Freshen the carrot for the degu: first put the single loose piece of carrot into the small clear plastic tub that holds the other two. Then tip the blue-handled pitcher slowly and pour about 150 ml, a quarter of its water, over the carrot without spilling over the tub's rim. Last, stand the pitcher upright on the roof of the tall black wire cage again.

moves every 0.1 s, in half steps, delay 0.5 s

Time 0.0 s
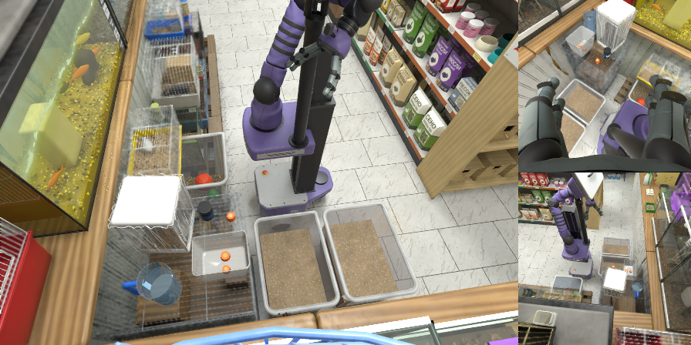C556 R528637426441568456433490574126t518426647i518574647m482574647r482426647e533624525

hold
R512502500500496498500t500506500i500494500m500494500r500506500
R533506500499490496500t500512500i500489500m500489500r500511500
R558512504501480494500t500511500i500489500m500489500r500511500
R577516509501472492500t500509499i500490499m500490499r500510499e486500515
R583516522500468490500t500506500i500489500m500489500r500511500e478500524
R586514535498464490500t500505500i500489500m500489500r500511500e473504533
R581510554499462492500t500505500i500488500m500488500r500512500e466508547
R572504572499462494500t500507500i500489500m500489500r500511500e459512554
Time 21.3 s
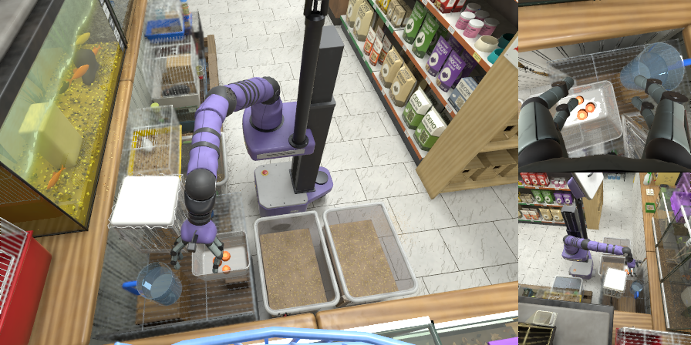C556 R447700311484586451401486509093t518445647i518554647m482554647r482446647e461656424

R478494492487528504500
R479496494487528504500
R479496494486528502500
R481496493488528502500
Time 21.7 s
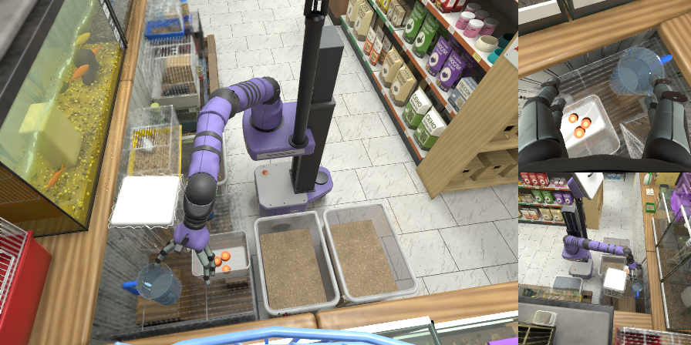C556 R439699307470580448407488534126t518427647i518574647m482574647r482426647e464657422

R481496493488528502500
R481498493486528502500
R481498495486526502500
R483498497488526502500
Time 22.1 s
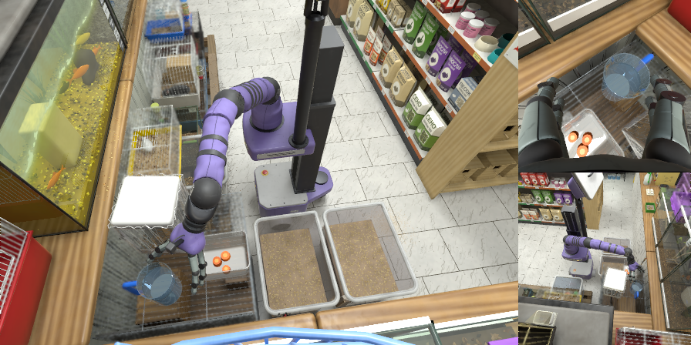C556 R434698305459574447415490552126t518426647i518574647m482574646r482426647e468657421

R485498497491522504500
R491498496492516503500
R494498499496510501500
hold
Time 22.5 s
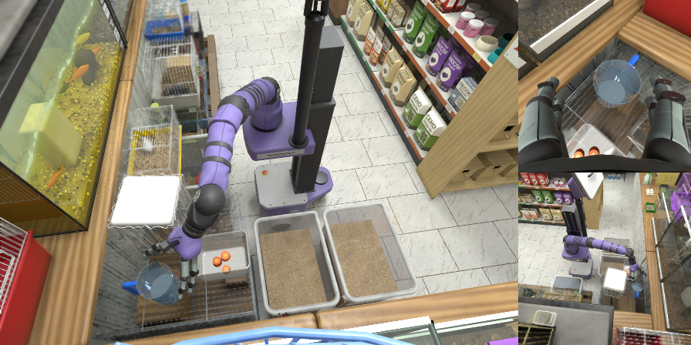C556 R428697304445568451430496571126t518426647i518574647m482574646r482426647e472661416

hold
hold
hold
R496512501500502500500
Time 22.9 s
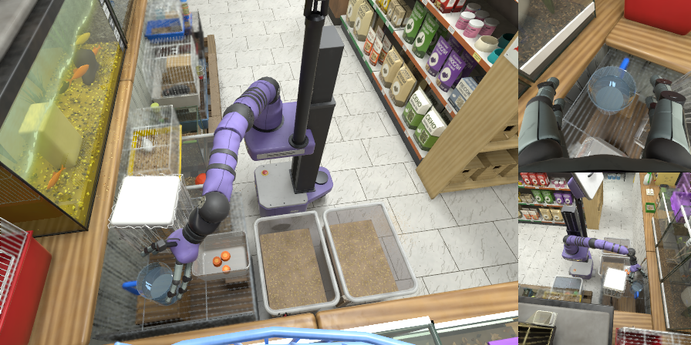C556 R425697303437564455441500581126t518426647i518574647m482574646r482426647e475666413

R490524502
R484538501
R480544502
R482548501500502500500
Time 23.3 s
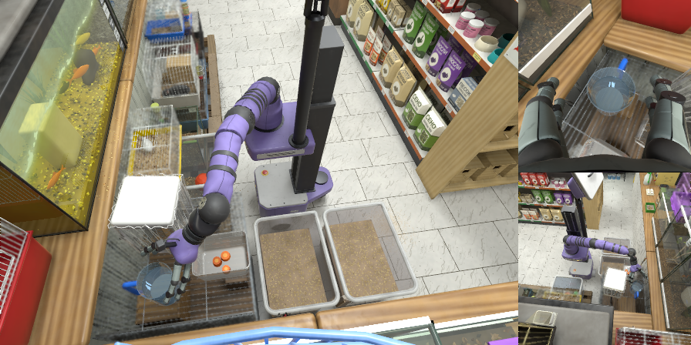C556 R425697303437564455442500582126t518426647i518574647m482574646r482426647e475666413

R484544501
R488538500
R492532499
R496526499
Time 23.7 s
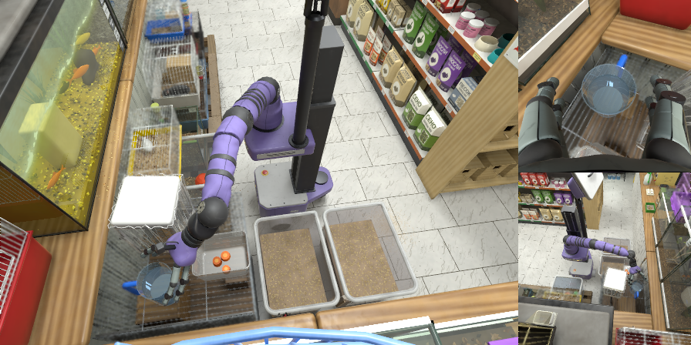C556 R422703303437564456443500582126t518426647i518574647m482574646r482426647e474667413

R496522499
hold
hold
R500498500
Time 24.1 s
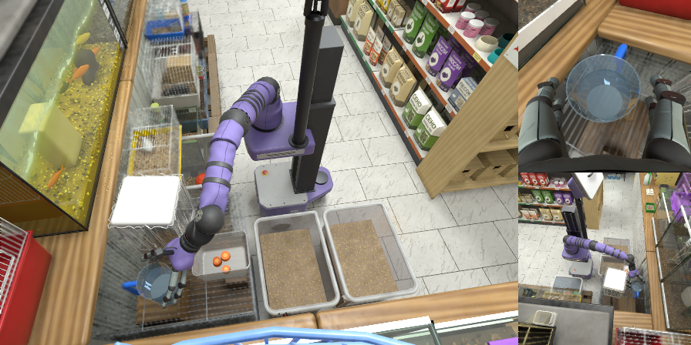C556 R419712303436564457444500583126t518426647i518574647m482574646r482426647e471669413

R500500500
Rt500503500i500497500m500497500r500503500
Rt500509500i500491500m500491500r500509500
Rt500511500i500489500m500488500r500511500
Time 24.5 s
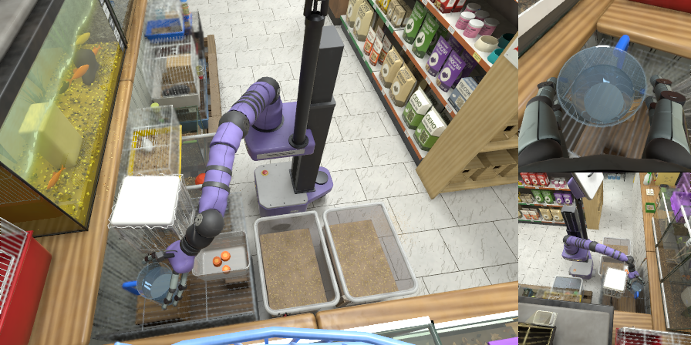C556 R418716303436564457444500583126t518426647i518574647m482574646r482426647e471671412

Rt500510499i500489499m500488499r500510499
Rt500508499i500490499m500489499r500510499
Rt500506500i500489500m500488500r500511500
Rt500505500i500488500m500487500r500512500
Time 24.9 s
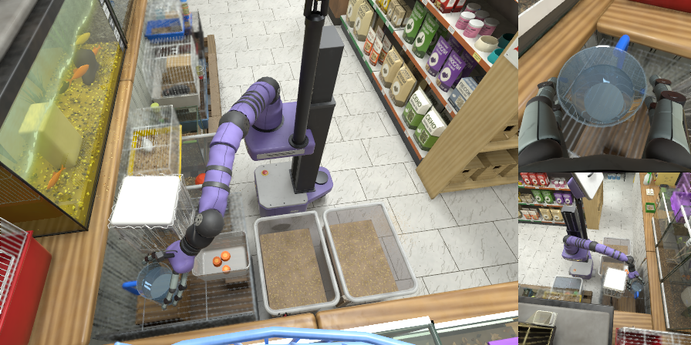C556 R418716303436564457444500583124t518430647i518570647m482570647r482430647e471671412

Rt500506500i500488500m500488500r500512500
Rt500507500i500500499m500494500r500499500
Rt500501501i500492501m500492501r500508501
Rt500511502i500477500m500478499r500523500
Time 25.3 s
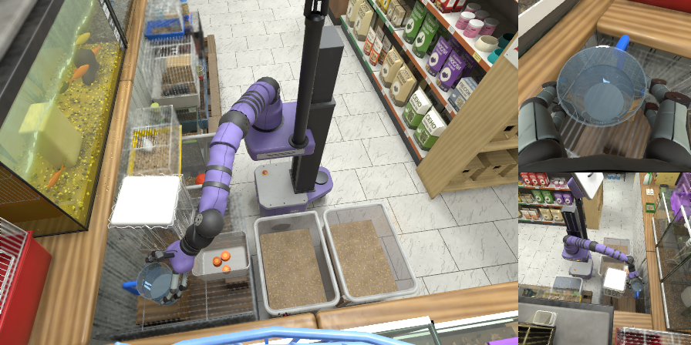C556 R418716303436564457444500583098t518442646i518556646m482555646r482444647e471671412

Rt500522501i500464496m500465495r500536496
R500498500t500525500i500463495m500464494r500538495
R502484500r500538495
R502468502i500464494
R506446501500498500500i500463494m500464493
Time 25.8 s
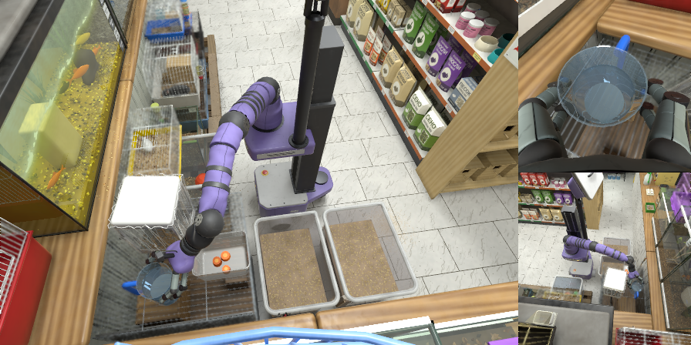C556 R418716303436564457444500583092t518443647i518551647m482548646r482447647e471671412

R513430502500496500500
R521420504498494500500
R523414506498492500500
R523416506500490500500
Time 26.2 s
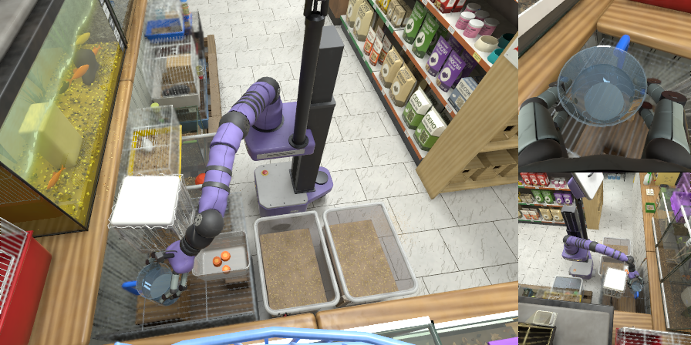C556 R418716303437564457444500583089t519445647i518550647m482547647r482448647e471671412

R527422503500492500500
R538426507498496498500
R549434513497498496500
R565454521497502494500
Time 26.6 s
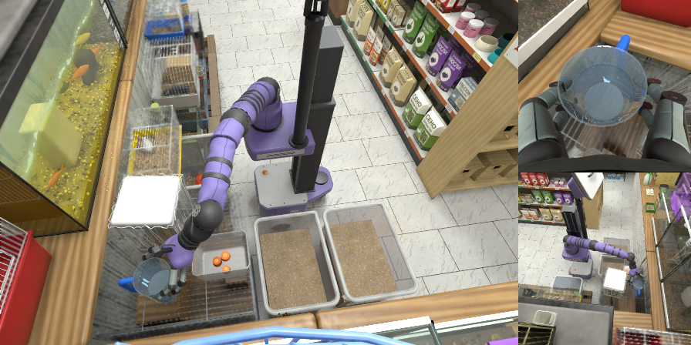C556 R421703303438564455441500581089t519445647i518550647m482547647r482448647e472667413

R580476524499508492500
R586492527498512490500e536456522
R584500527496512491500
R583502530496508489500
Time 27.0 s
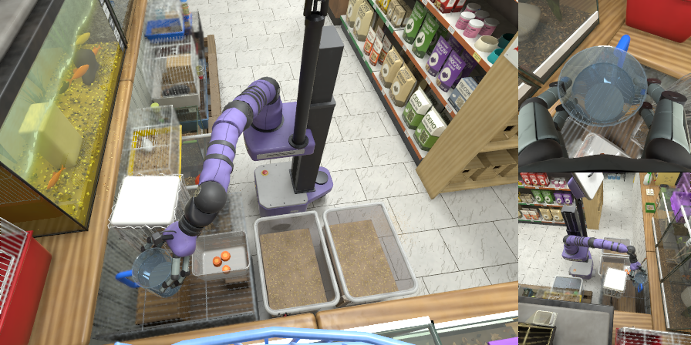C556 R429685304441565451437501578089t519445647i518550647m482547647r482448647e476659416

R583504530495504485500
R580504528494498481500
R576500527494494481500t500527498i500459492m500460491r500541493
R567500524493492481500
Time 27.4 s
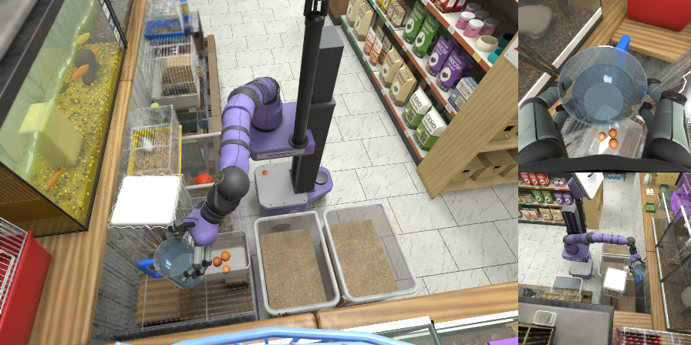C556 R446681309443568454442506581089t519445647i518550647m482547647r482448647e482649422

R560500520493492481500
R546498516495492485500
R530498511496494491500
R516498507
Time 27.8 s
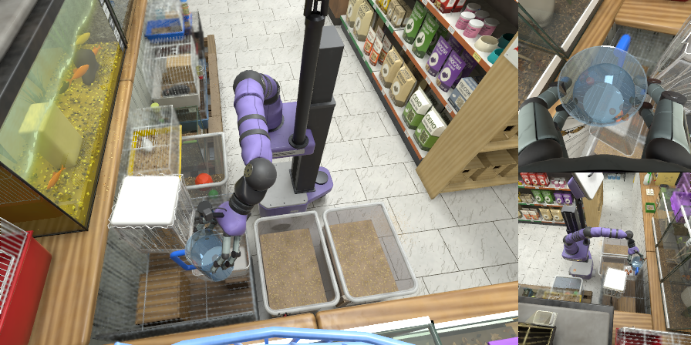C556 R464683315450572452444516581089t519445647i518550647m482547647r482448647e484640429

hold
R500494502500500498500
hold
hold
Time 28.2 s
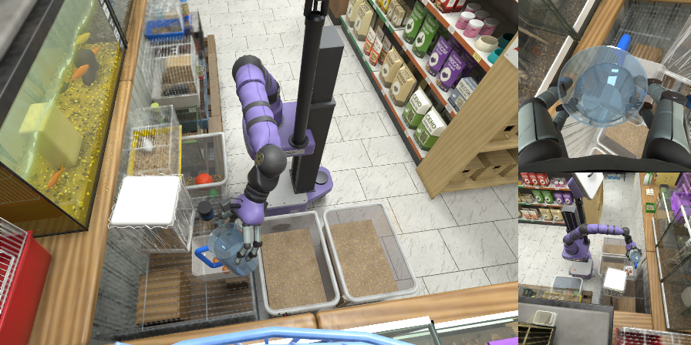C556 R476684319462575446442526577088t519446646i518550647m482548647r482449647e484635435

hold
hold
hold
hold
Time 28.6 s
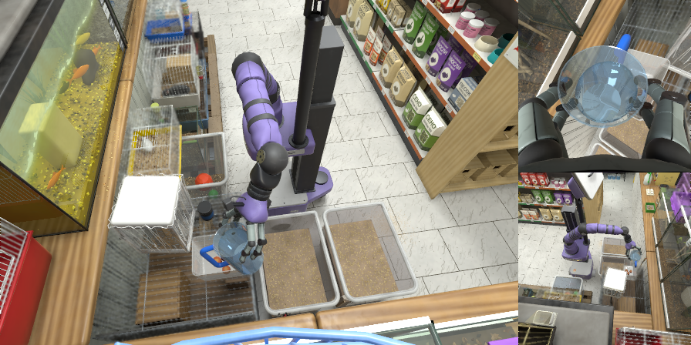C556 R477684319464576446442528577088t519446646i518550647m482548647r482449647e483634435

hold
hold
hold
hold
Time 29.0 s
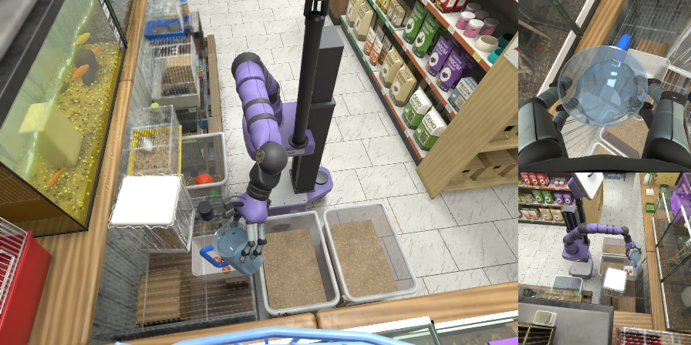C556 R477684319464576446442528577088t519446646i518550647m482548647r482449647e483634435

hold
hold
hold
R498496502497500496500
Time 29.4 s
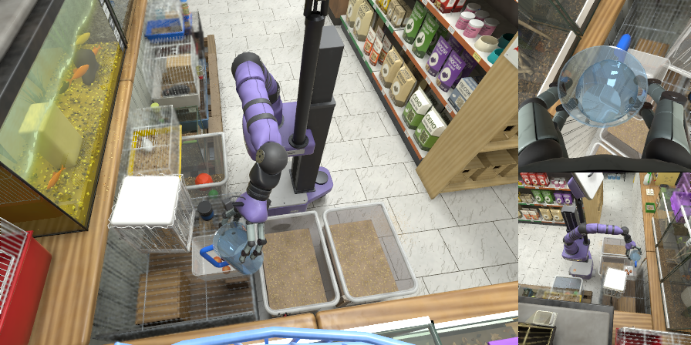C556 R477684319464576446442528577088t519446646i518550647m482548647r482449647e483634435

R496496503497500492500
R491494504496500489500
R487494504496498487500
R483494507495500483500
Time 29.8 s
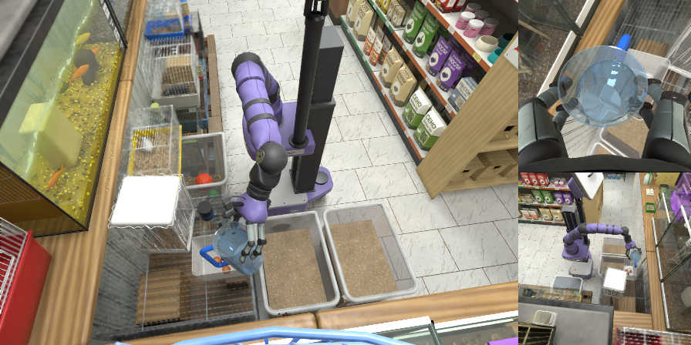C556 R477684319464576446442528577088t519446646i518550647m482548647r482449647e483634435

R483494507494500481500
R483494507494500481500
R485494507494500481500
R485494507494500479500
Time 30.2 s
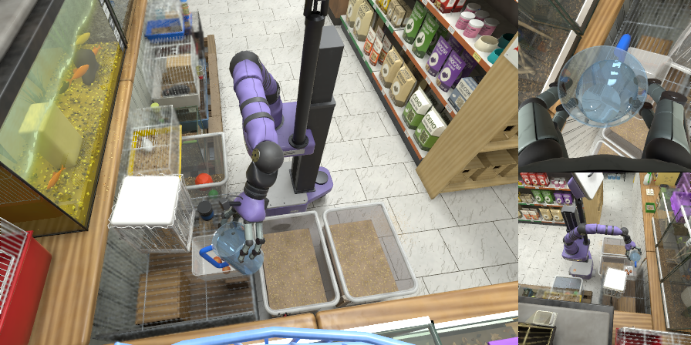C556 R475684319469577444444533576088t519446646i518550647m482548647r482449647e480634437

R485494507494500479500e479496516
R489496506493500483500e482496511
R496494503493500485500e480500512
R498494502496500487500
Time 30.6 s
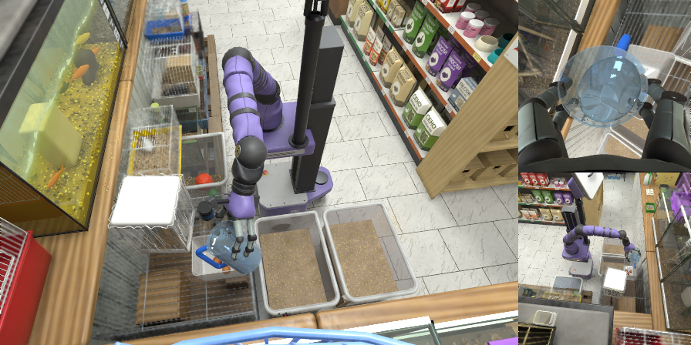C556 R472684321479578441450543575088t519446646i518550647m482548647r482449647e474633441

R498494502498500488500
R498494502499500492500e480504504
R498496502497500494500e480504504
R498496502497500494500
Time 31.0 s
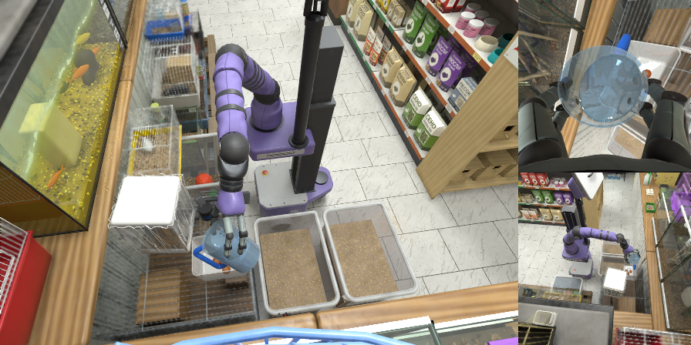C556 R470684321489578438455552573088t519446646i518551647m482548647r482449647e470632443

R501494504
R498494502497500496500
R498496502499500494500
R500496502499500494500e484508501
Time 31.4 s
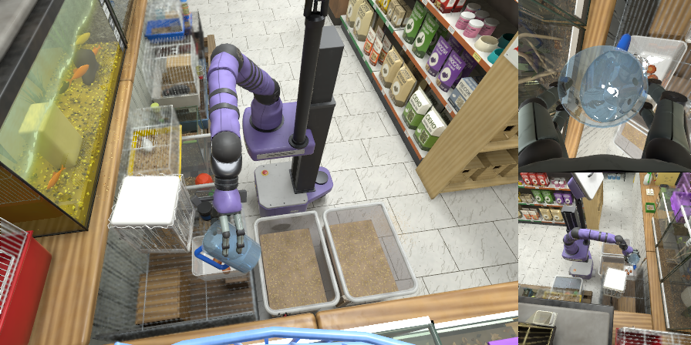C556 R469683321496577437460557572088t519446646i518551647m482548647r482449647e465633444

R500494502497500496500e482508501
R498496502497500496500
R498496502499500494500
hold
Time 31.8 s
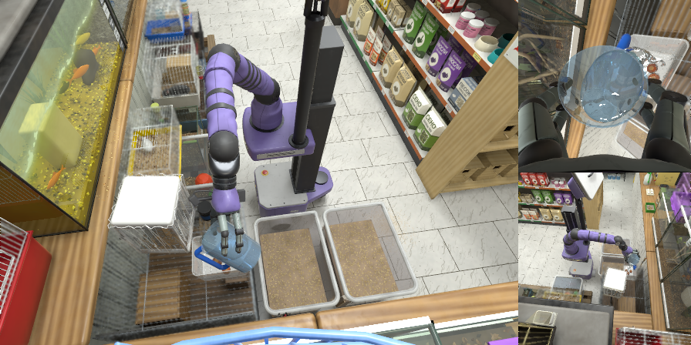C556 R469683321498576436462559571088t519446646i518551647m482548647r482449647e464633445

R498494502497500496500
R500494502497500496500
R498494502497500496500
R500494502499500496500
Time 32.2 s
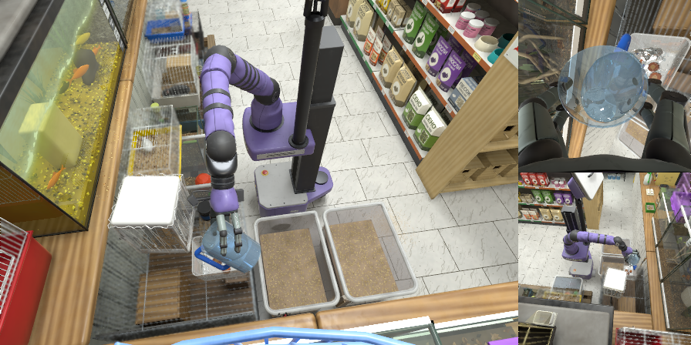C556 R469683321500576435463560571088t519446646i518551647m482548647r482449647e462635445

R500494502499500494500
R500496502
R498496502497500496500
R498496502497500496500e482506503
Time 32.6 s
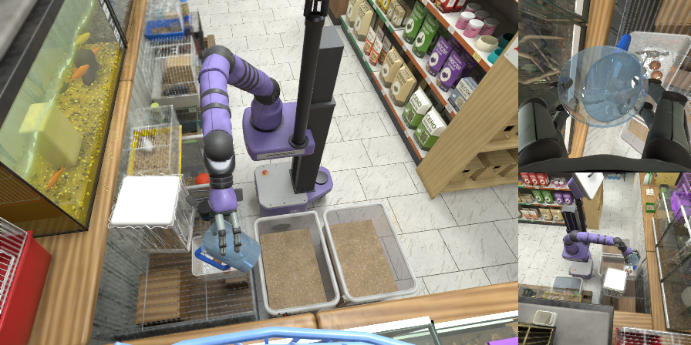C556 R469683321502576434465562570088t519446646i518551647m482548647r482449647e460635446

R498496502499500496500e480510502
R498496502499500496500
R500494502497500496500
R500494502497500496500
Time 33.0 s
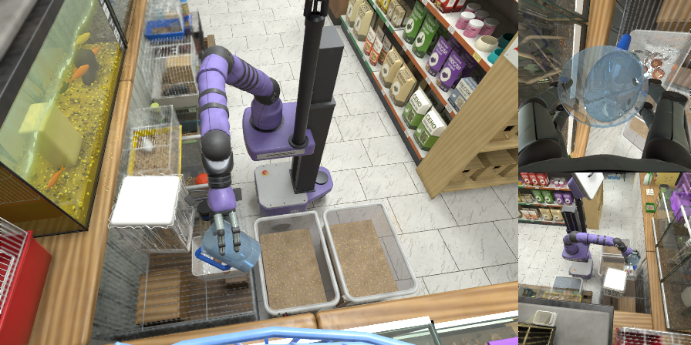C556 R468683322504575434467563570088t519446646i518551647m482548647r482449647e459635446

R498496502499500496500
R498496502499500496500
R498496502497500494500
hold
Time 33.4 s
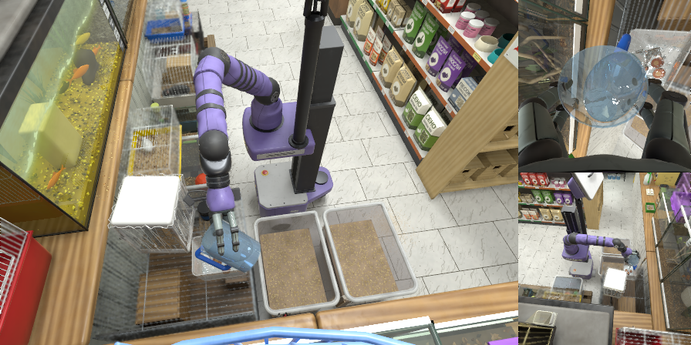C556 R468683322506574434468565570088t519446646i518551647m482548647r482449647e456637446

R500496502499500496500
R500494502499498496500
hold
R498496502499500496500
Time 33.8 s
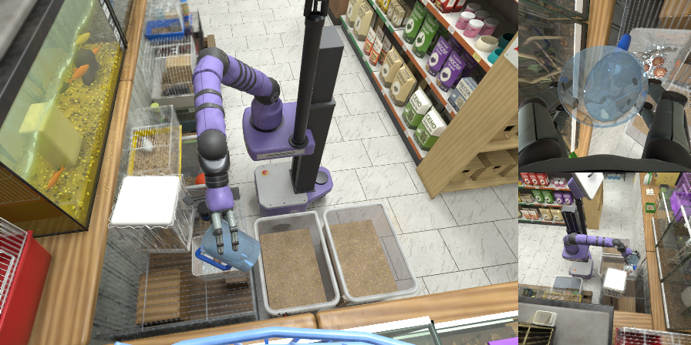C556 R468682322508574433470566569088t519446646i518551647m482548647r482449647e455637447

Re490504502
R500496502498500502500
R504498501501500508500e505500495
R510500500505500515500e518498489
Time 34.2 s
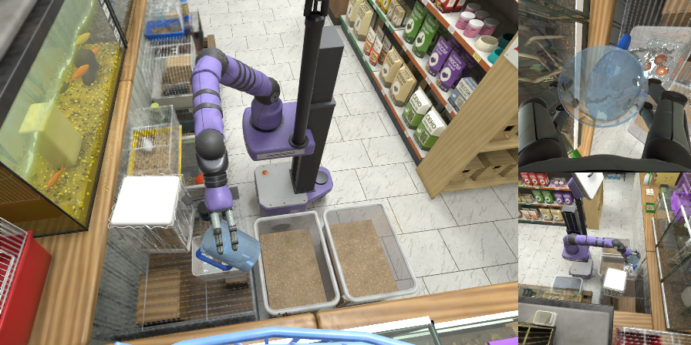C556 R468682322510573433471567568088t519446646i518551647m482548647r482449647e454638447

R510502498506500523500
R510500498507500527500
R510498498507500527500
R512500498507502527500
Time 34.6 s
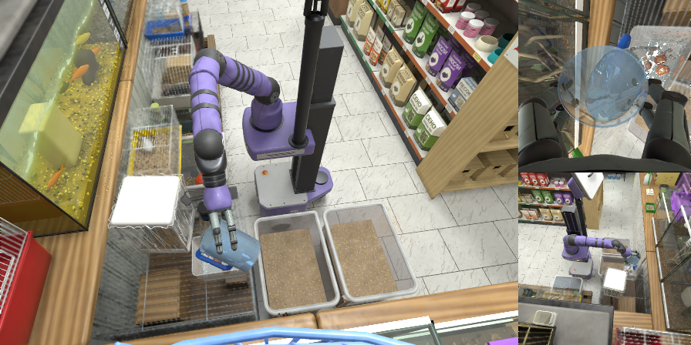C556 R468682322509573432471567568088t519446646i518551647m482548647r482449647e454638447

R516498499507502527500
R520496496507500527500
R521498494507500525500
R522498496506500523500
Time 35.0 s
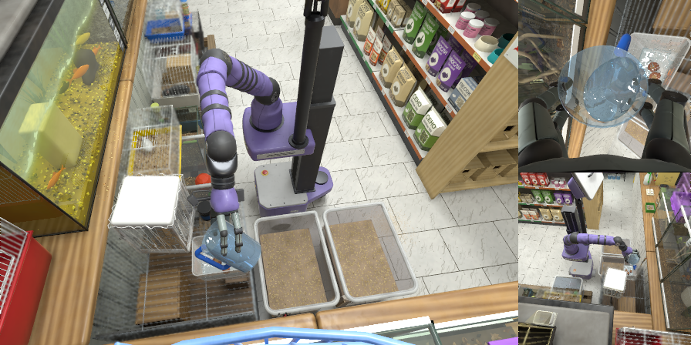C556 R469683321498577436461558571088t519446646i518551647m482548647r482449647e459637444

R520496496506500519500
R514496498503500516500
R510498498502500510500
R506496501501500504500
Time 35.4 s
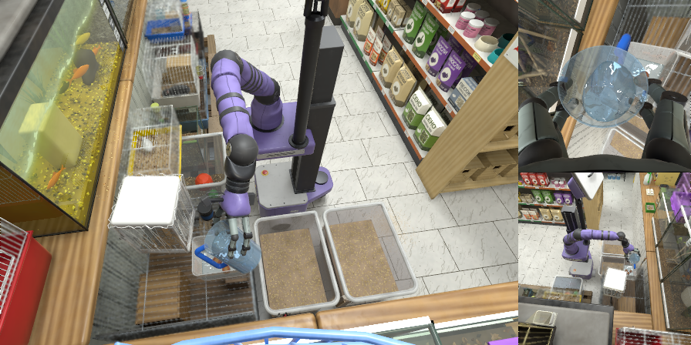C556 R472684321481578441450544574088t519446646i518551647m482548647r482449647e468636440

hold
hold
hold
hold
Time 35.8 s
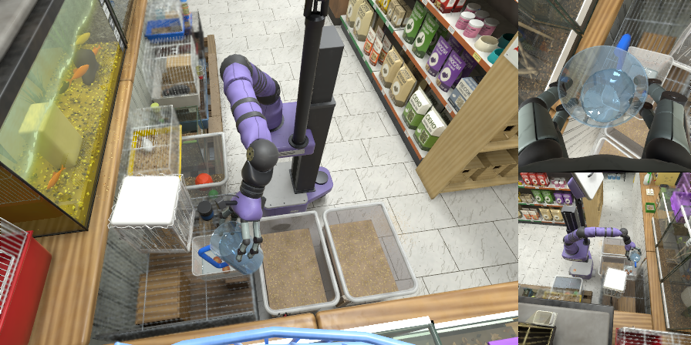C556 R476684319468577444444532576088t519446646i518551647m482548647r482449647e476637435

hold
hold
hold
hold
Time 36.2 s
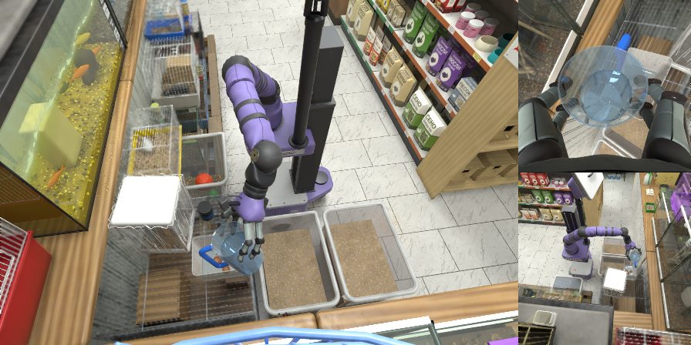C556 R476684319467576444444531576088t519446646i518551647m482548647r482449647e476637435

hold
hold
R500496502
hold
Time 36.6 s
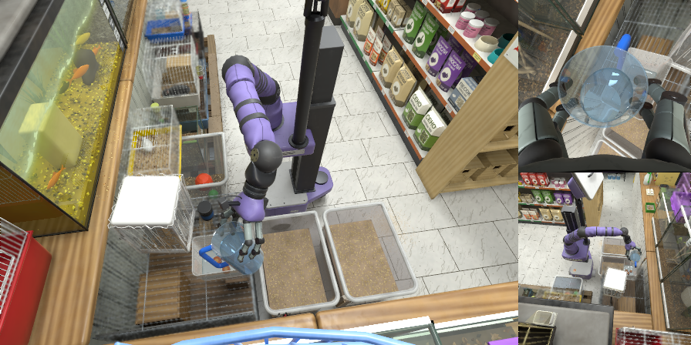C556 R476684319467576444444531576088t519446646i518551647m482548647r482449647e476637435

hold
hold
hold
hold
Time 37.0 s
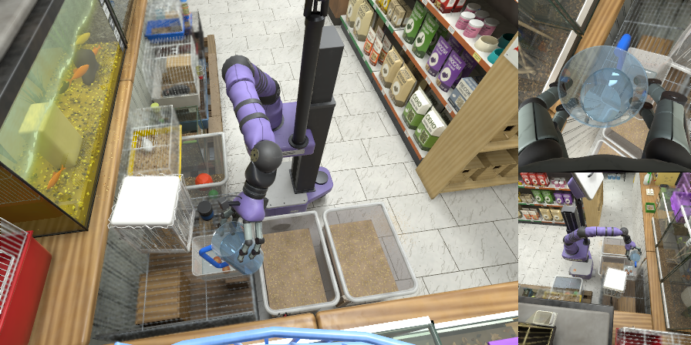C556 R476684319467576444444531576088t519446646i518551647m482548647r482449647e476637435

hold
hold
hold
hold
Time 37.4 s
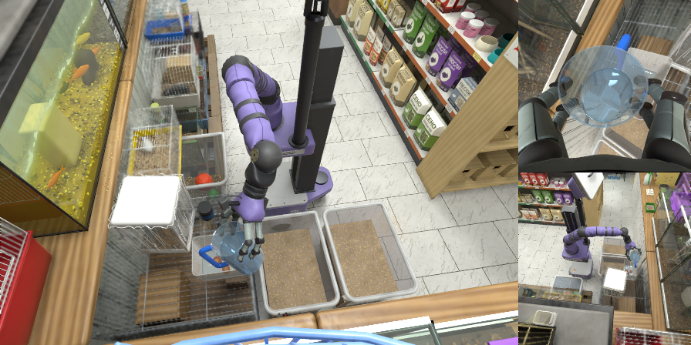C556 R476684319467576444444531576088t519446646i518551647m482548647r482449647e476637435

hold
hold
hold
hold
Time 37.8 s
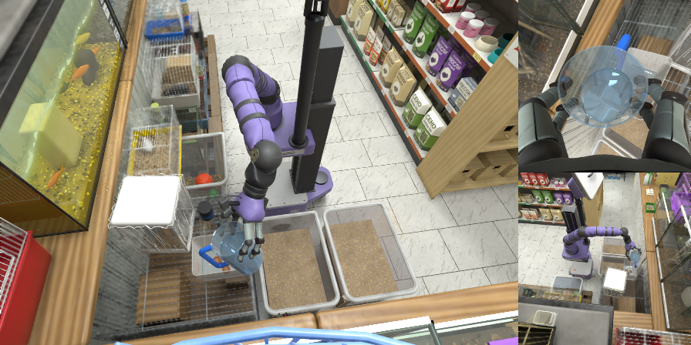C556 R476684319467576444444531576088t519446646i518551647m482548647r482449647e476637435

hold
hold
hold
hold
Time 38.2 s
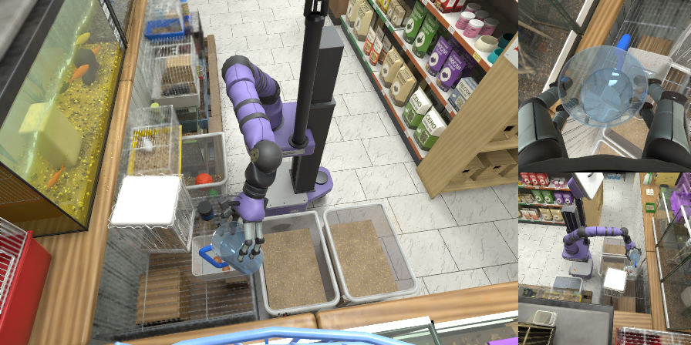C556 R476684319467576444444531576088t519446646i518551647m482548647r482449647e476637435

hold
hold
hold
hold
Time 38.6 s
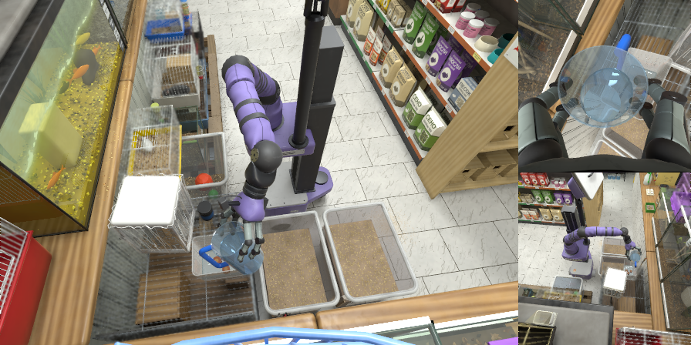C556 R476684319467576444444531576088t519446646i518551647m482548647r482449647e476637435

hold
hold
hold
hold
